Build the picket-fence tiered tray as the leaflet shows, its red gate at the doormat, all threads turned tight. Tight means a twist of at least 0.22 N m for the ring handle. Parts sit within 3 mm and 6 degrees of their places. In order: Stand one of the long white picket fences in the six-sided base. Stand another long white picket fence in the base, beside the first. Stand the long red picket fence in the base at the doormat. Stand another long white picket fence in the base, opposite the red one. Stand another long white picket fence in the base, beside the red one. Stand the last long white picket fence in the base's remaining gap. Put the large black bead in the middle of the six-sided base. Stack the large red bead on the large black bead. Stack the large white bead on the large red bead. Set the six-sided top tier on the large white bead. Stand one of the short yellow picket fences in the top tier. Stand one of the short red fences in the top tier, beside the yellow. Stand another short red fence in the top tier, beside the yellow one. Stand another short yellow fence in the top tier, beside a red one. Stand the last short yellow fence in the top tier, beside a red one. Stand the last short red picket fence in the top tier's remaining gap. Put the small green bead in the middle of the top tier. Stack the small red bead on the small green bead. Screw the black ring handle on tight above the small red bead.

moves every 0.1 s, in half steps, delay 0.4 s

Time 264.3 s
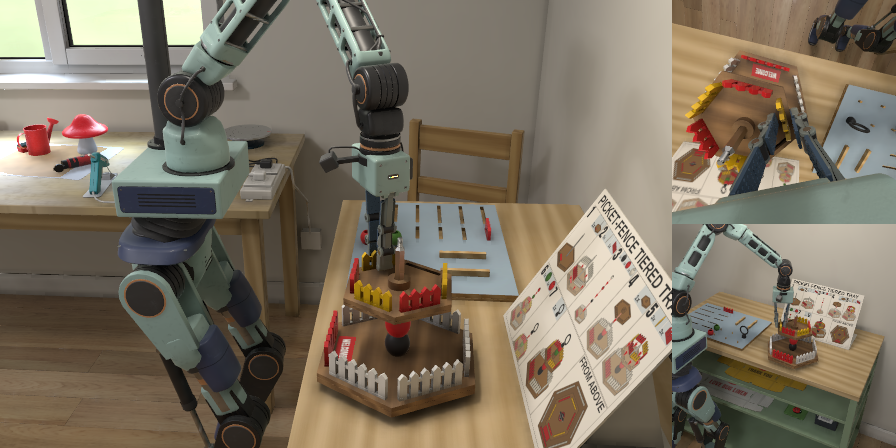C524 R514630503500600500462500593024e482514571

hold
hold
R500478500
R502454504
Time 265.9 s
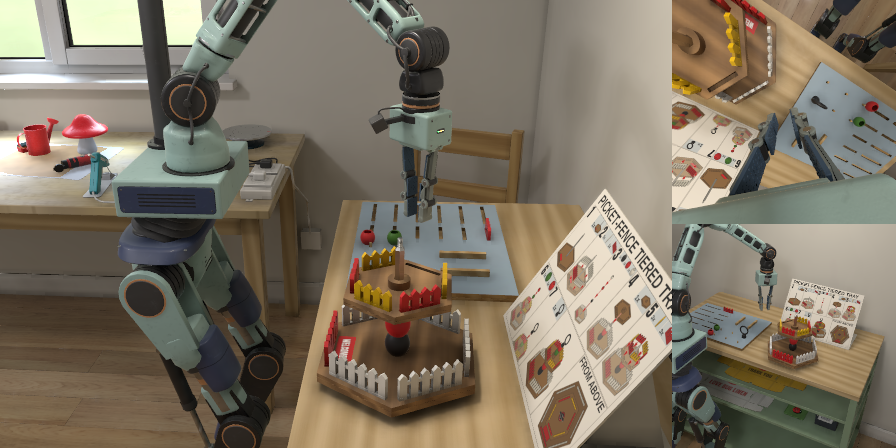C524 R535622535500600500435500576024e478509586

R558534590502472500500
R557532588502474500500
R558534590500474498500
R558532590500474498500
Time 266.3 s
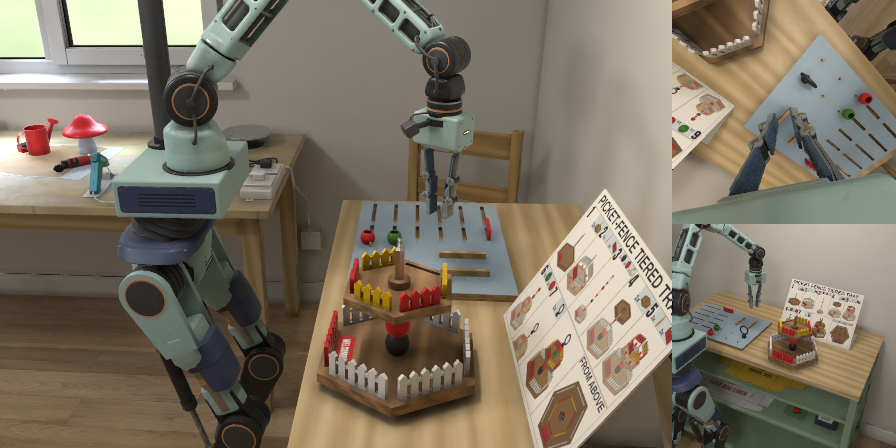C524 R548629554499600500421500562024e483513593

R558532592502472498500e532544536
R559534588500474498500e532546536
R558534590500474498500e532550530
R558534590502474498500
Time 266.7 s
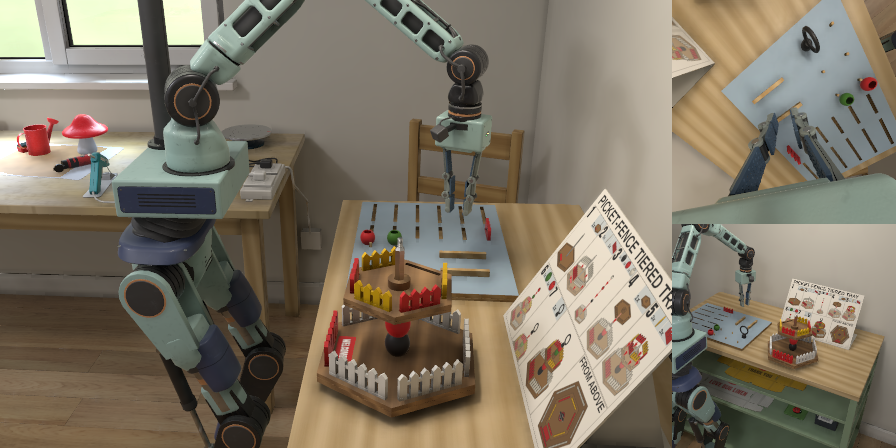C524 R560637573499600500410499544024e490520599

R553536580502476498500
R546534569500478498500
R535532554500484498500
R524528540500488498500
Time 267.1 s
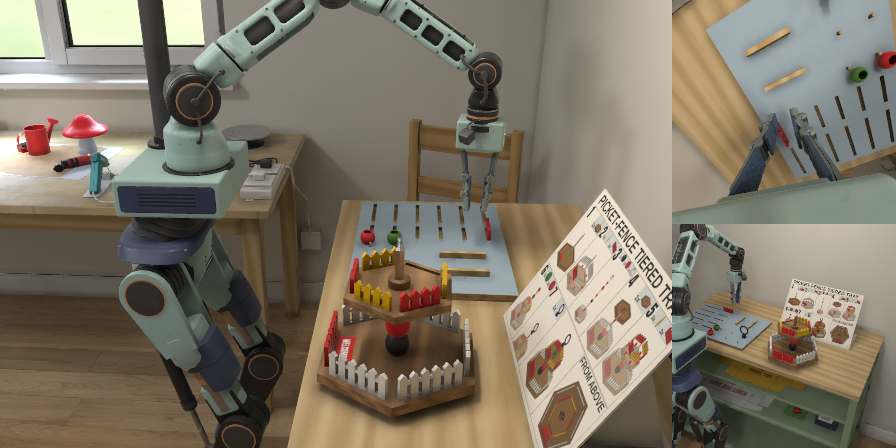C524 R572643590499600500404499528024e497531607

R515524521
R507518508502498500500
R502512500
R500506498
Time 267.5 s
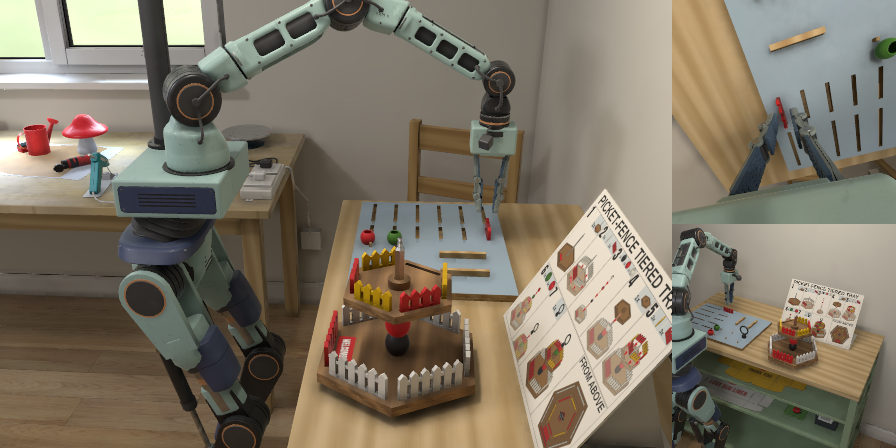C524 R582651607499600500401499512024e503543611

R500502500500500498500
hold
hold
hold
